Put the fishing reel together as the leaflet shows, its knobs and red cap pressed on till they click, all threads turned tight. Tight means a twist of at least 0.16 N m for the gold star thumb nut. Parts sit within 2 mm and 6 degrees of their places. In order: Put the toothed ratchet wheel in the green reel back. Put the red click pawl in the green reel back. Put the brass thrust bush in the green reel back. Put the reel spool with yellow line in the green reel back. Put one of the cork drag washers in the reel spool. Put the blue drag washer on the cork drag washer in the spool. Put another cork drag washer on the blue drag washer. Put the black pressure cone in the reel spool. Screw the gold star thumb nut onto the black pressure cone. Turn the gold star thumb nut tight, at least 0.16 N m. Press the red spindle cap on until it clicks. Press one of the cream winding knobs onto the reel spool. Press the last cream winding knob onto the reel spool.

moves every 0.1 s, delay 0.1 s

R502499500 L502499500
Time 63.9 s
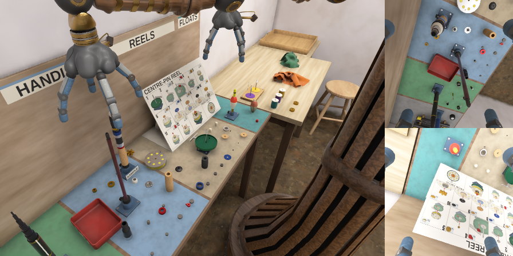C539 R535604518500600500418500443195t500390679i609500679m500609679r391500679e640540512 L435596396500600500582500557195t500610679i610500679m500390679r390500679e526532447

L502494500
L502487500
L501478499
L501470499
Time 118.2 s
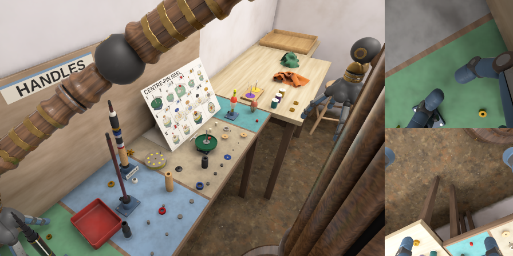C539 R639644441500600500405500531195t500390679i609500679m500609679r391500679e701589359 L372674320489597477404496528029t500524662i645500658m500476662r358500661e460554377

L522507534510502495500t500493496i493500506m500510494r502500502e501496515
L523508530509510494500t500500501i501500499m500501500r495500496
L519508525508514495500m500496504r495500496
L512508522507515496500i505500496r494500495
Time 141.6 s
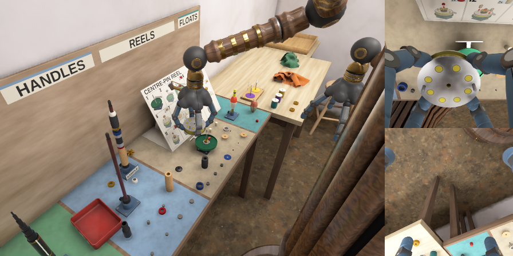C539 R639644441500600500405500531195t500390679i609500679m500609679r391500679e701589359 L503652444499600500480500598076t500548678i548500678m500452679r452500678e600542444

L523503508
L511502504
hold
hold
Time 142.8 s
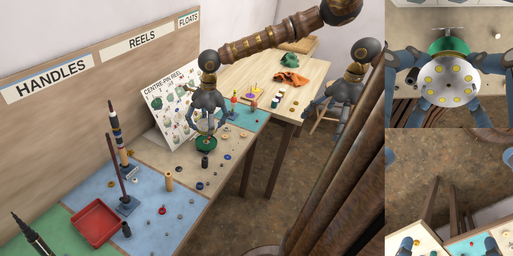C539 R639644441500600500405500531195t500390679i609500679m500609679r391500679e701589359 L514658448500600498484502599076t500548678i548500678m500452679r452500678e606541441

L500505499
L500508499
L500512499
L500514499
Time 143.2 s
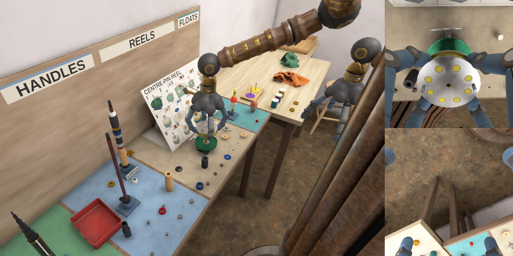C539 R639644441500600500405500531195t500390679i609500679m500609679r391500679e701589359 L514661448500600498484502599076t500548678i548500678m500452679r452500678e605542440

L500515499
L500514499
L500514499
L500514499
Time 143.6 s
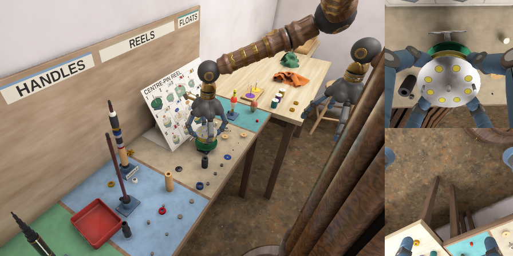C539 R639644441500600500405500531195t500390679i609500679m500609679r391500679e701589359 L514668448501600498484502599076t500548678i548500678m500452679r452499678e603546439

L500513499
L500509499
L500505499i480499494m500525490r519497494
hold
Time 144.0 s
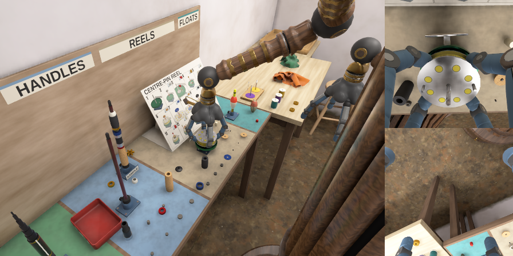C539 R639644441500600500405500531195t500390679i609500679m500609679r391500679e701589359 L514673448500600498484502599076t500548678i548500678m500452679r452499678e602549438

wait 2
Lt500493498i490500498m500513496r510498498
Lt500499500i499500500m500501500r501500500
Lt500501500i501500500m500499500r499500500
Lt500502500i501500500m500499500r499500500
Lt500502500i502500500m500499500r498500500
Lt500502500i503500500m500498500r498500500
Lt500509500i509500500m500490500r491500500
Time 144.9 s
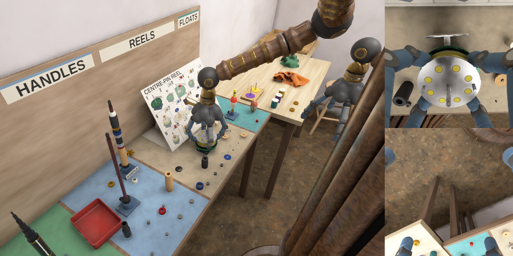C539 R639644441500600500405500531195t500390679i609500679m500609679r391500679e701589359 L514674448500600498484502599082t500551679i550500679m500450679r450499679e602549438

Lt500509500i509500500
hold
Lt500502500
hold
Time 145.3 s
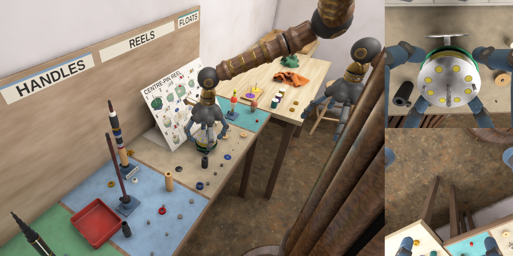C539 R639644441500600500405500531195t500390679i609500679m500609679r391500679e701589359 L514674448500600498484502599100t500560679i559500679m500440679r441499679e601549438

hold
L500497499
L500492499
L500482499
L501471500
L501464500
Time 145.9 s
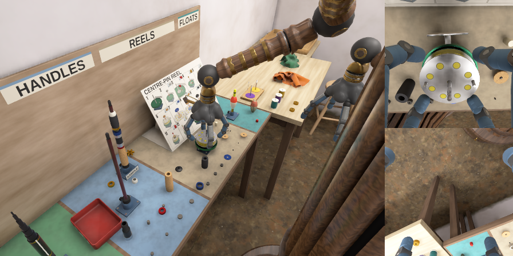C539 R639644441500600500405500531195t500390679i609500679m500609679r391500679e701589359 L514670448500600498484502599100t500560679i559500679m500440679r441499679e603547439

L500462499
L500466498
L500473499
L500484499
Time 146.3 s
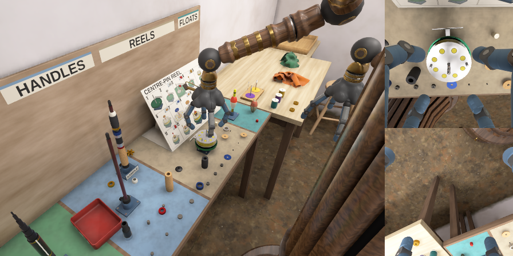C539 R639644441500600500405500531195t500390679i609500679m500609679r391500679e701589359 L514654448500600498484502599100t500560679i559500679m500440679r441499679e607539441

L500493499
hold
hold
hold
hold
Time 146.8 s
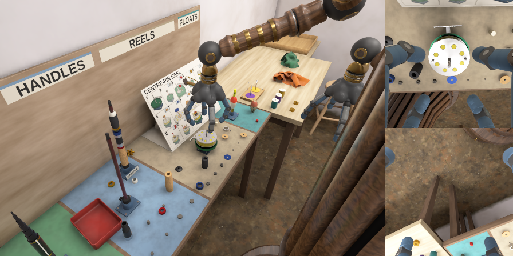C539 R639644441500600500405500531195t500390679i609500679m500609679r391500679e701589359 L514650448500600498484502599100t500560679i559500679m500440679r441499679e608537442

Lt500502501i505500501m500498500r495501501
Lt500514504i520500502m500486503r477501503
Lt500532504i552500498m500468503r452500501
Lt500540500i571500485m500458500r425500482
Lt500533496i563500477m500464496r444500481
Lt500519496i531500485r470500485
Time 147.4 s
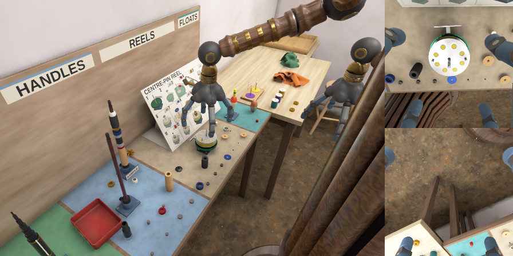C539 R639644441500600500405500531195t500390679i609500679m500609679r391500679e701589359 L514650448500600498484502599160t500590683i607500679m500411683r393500680e608537442

Lt500509498i514500490r485500489
Lt500504499i508500494r489500491
Lt500501500r493500494
hold
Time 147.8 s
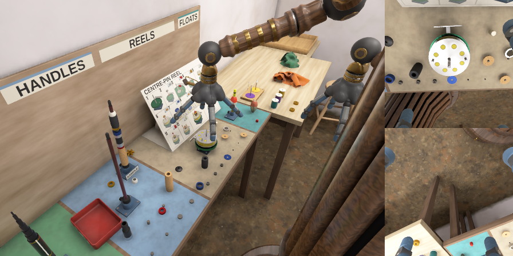C539 R639644441500600500405500531195t500390679i609500679m500609679r391500679e701589359 L514650448500600498484502599195t500610679i643500660m500390679r356500660e608537442

Lt500497501m500505502
Lt500485505m500510503
Lm500510503
Lt500485505m500510503
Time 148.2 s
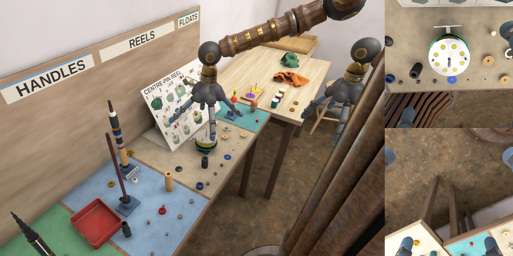C539 R639644441500600500405500531195t500390679i609500679m500609679r391500679e701589359 L514650448500600498484502599185t500602682i646500657m500397681r357500660e608537442

Lt500485504m500510503
Lt500485503m500510502
Lt500485502m500510502
Lt500485502m500510502
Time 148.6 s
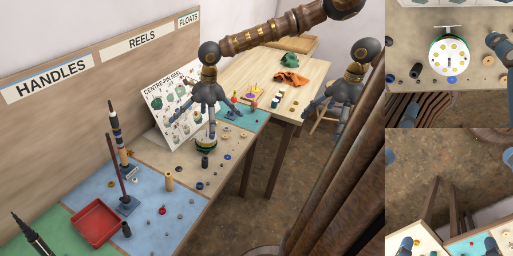C539 R639644441500600500405500531195t500390679i609500679m500609679r391500679e701589359 L514650448500600498484502599155t500583687i646500657m500408684r357500660e608537442

Lt500485501m500510501
Lt500485500m500510501
Lt500487500m500510501
Lt500489499m500510501
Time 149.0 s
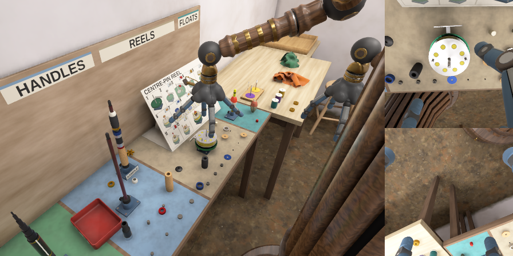C539 R639644441500600500405500531195t500390679i609500679m500609679r391500679e701589359 L514650448500600498484502599124t500564688i646500657m500420685r357500660e608537442

Lt500491498m500510500
L505502501500503500500t500484487m500477493
L514506506500508500500t500481480m500480493
L525513511500514500500t500483479m500487494
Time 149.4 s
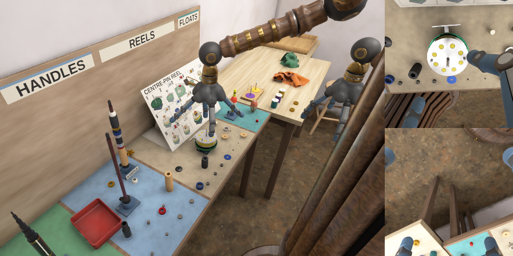C539 R639644441500600500405500531195t500390679i609500679m500609679r391500679e701589359 L515651449500600498488502599109t500546681i646500657m500417683r357500660e608537441

L534520515501519500500t500490487m500502497
L540525518501524500500t500498495m500509499
L542526518501527500500m500511500
L542526519501528500500m500512500
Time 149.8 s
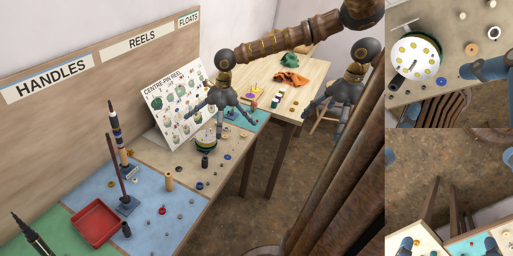C539 R639644441500600500405500531195t500390679i609500679m500609679r391500679e701589359 L528659456500600498514502599099t500533664i646500657m500414679r357500660e617541432

L543525519501528499500m500512500
L543524519501528499500m500512500
L542524519501528499500t500500501m500512500
L536523516502523500500t500504506m500512500
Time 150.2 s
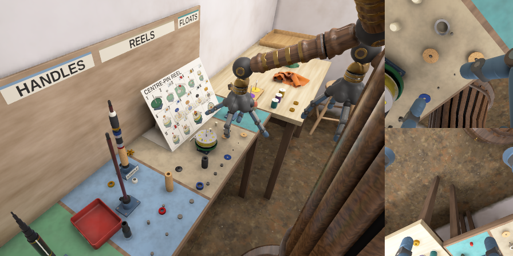C539 R639644441500600500405500531195t500390679i609500679m500609679r391500679e701589359 L547671464500600498554502584086t500535664i646500657m500429679r357500660e624548419

L524519510502515500500t500505507m500512500
L513512505501508499500t500504505m500512500
L504505501m500512500
Lm500513498
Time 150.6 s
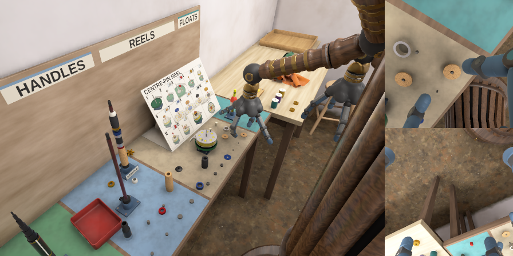C539 R639644441500600500405500531195t500390679i609500679m500609679r391500679e701589359 L559679470499600499574501567077t500539670i646500657m500443679r357500660e626553412

Lm500513494
Lm500512490
Lm500511487
Lt500499500m500505496
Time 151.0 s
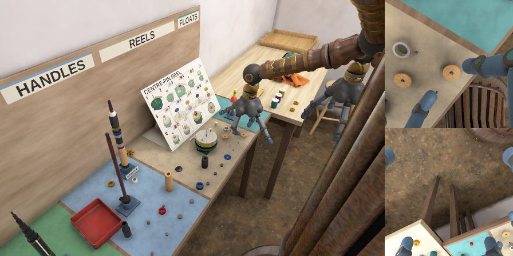C539 R639644441500600500405500531195t500390679i609500679m500609679r391500679e701589359 L559679470500600500574500567059t500540671i646500657m500461671r357500660e625553412

L499500500t500494496i498500501m500503501r499500499
Lt500498497i499500500m500501497r497500497
L499499500t500496494m500502494
Lt500498495i502500499
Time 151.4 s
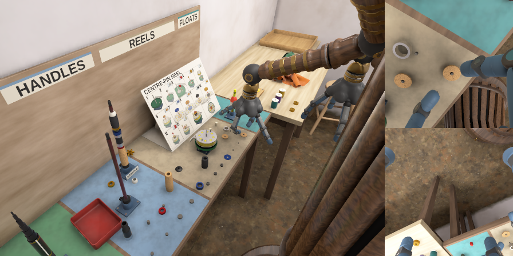C539 R639644441500600500405500531195t500390679i609500679m500609679r391500679e701589359 L559680470500600500574500567051t500536667i644500658m500466666r357500661e625553412

L499499499t500497496m500503498r497500497
hold
Lt500498500
Lt500500501m500502499
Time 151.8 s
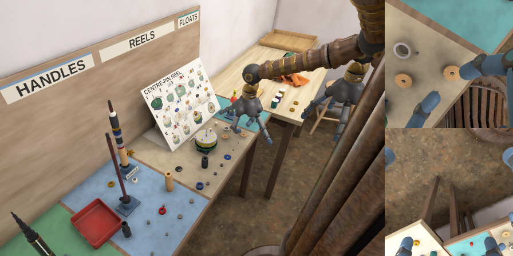C539 R639644441500600500405500531195t500390679i609500679m500609679r391500679e701589359 L559679470500600500574500567045t500533663i647500657m500468663r358500661e625553412

L500500499500501500500t500497499i497500503m500507496r499500499
L501502499500504500500t500498499i499500500m500501500r496500496
L502504498500507500500t500498498i499500501m500504498r497500497
L502507497500509500500t500500501i502500498m500497502r495500496
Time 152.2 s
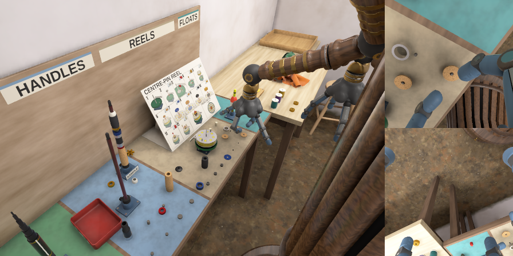C539 R639644441500600500405500531195t500390679i609500679m500609679r391500679e701589359 L559680470500600500577500564039t500531662i644500659m500472661r359500662e625554412

L502511497500510500500t500500501
L501514498501507500500
L501514499501503500500i502500498r496500496
L500511499
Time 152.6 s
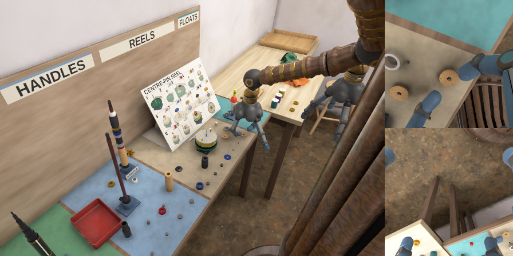C539 R639644441500600500405500531195t500390679i609500679m500609679r391500679e701589359 L560686469500600500584500555041t500531663i644500660m500470662r356500660e624558409

L500506500
L499502499r496500496
Lr497500497
hold
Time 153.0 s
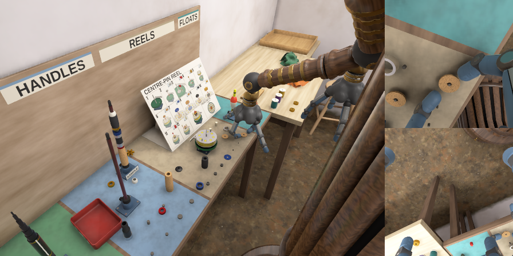C539 R639644441500600500405500531195t500390679i609500679m500609679r391500679e701589359 L560688469500600500584500555041t500531663i644500659m500470662r357500661e622560408

hold
Lt500495500i502500498m500504501
hold
Lt500495500m500505500
Lt500495500m500506500
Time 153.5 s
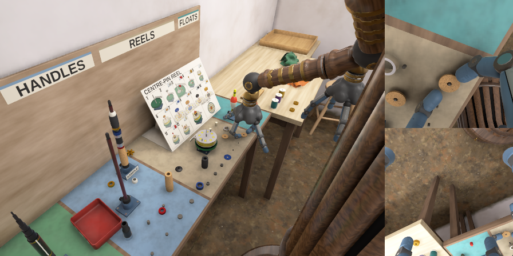C539 R639644441500600500405500531195t500390679i609500679m500609679r391500679e701589359 L560688469500600500584500555034t500526663i643500660m500473663r358500661e622560408

Lt500495500m500506500
Lt500495500m500505500
Lt500498500m500506500
Lt500498498i502500498m500504497r496500497
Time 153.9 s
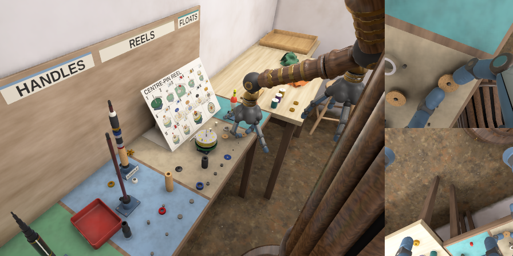C539 R639644441500600500405500531195t500390679i609500679m500609679r391500679e701589359 L560688469500600500584500555025t500522664i643500660m500477664r358500661e622560408

Lt500497497i498500501m500506495r501500500
L500501500i495500504r504500503
Li494500505r508500506
Li496500503m500505497r508500506
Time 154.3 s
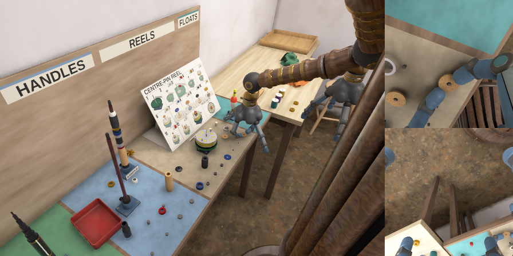C539 R639644441500600500405500531195t500390679i609500679m500609679r391500679e701589359 L560688469500600500584500555024t500522663i637500666m500478663r360500663e622560408

Li498500502r508500506
Li498500501r508500505
Li498500501r508500505
hold
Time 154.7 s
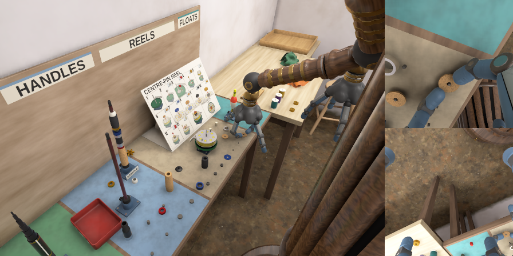C539 R639644441500600500405500531195t500390679i609500679m500609679r391500679e701589359 L560688469500600500584500555024t500522663i631500669m500478663r370500670e622560408

L500498499r507500504
L500496499
L499494499
L499491499
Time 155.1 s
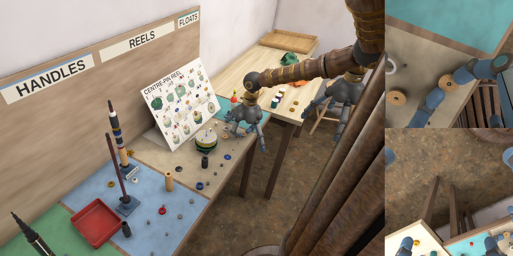C539 R639644441500600500405500531195t500390679i609500679m500609679r391500679e701589359 L560687469500600500584500555024t500522663i627500672m500478663r377500674e622559408

L498489499
L492485497500501500500
L480479494500503500500e500496506
L469475490500505500500
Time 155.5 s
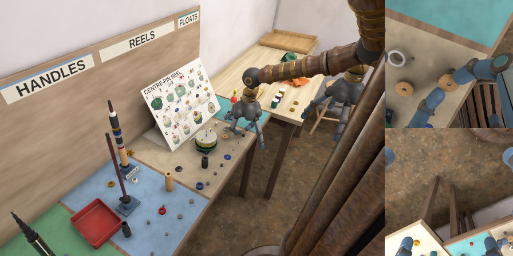C539 R639644441500600500405500531195t500390679i609500679m500609679r391500679e701589359 L557682468499600500584500554024t500522663i627500673m500478663r378500674e624558408

L461472487499507500500
L460469484499508500500
L464465481500509500500
L466465479500510499500
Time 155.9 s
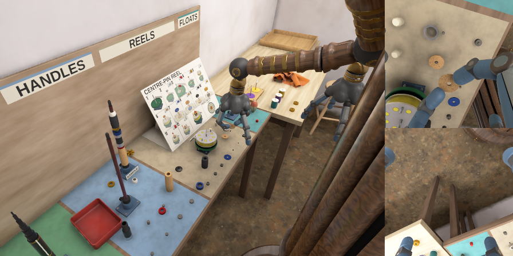C539 R639644441500600500405500531195t500390679i609500679m500609679r391500679e701589359 L542669463499600500590501544024t500522663i627500673m500478663r378500674e623558410

L463469478500511500500
L458478478499511500500
L454487478499510500500
L458497481500508500500
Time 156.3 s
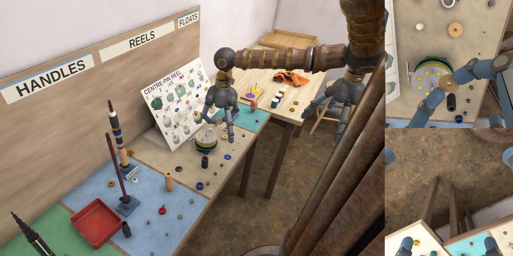C539 R639644441500600500405500531195t500390679i609500679m500609679r391500679e701589359 L525657454500600500596500528024t500522663i627500673m500478663r378500674e618563409

L469503486500506500500
L483504492
L494502496500501500500
hold
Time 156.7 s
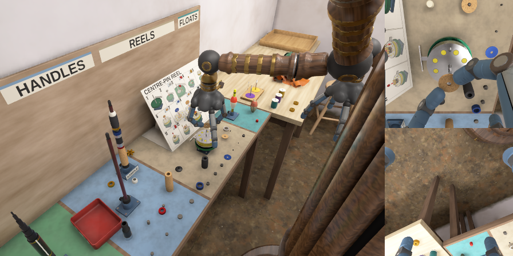C539 R639644441500600500405500531195t500390679i609500679m500609679r391500679e701589359 L514658449500600500598500521024t500522663i627500673m500478663r378500674e609570410

hold
hold
L501505499
L502511499
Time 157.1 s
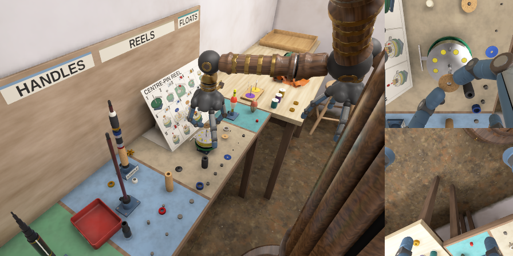C539 R639644441500600500405500531195t500390679i609500679m500609679r391500679e701589359 L514658448500600500598500521024t500522663i627500673m500478663r378500674e609570410

L501510499
L501506499
L500505499
L500506499
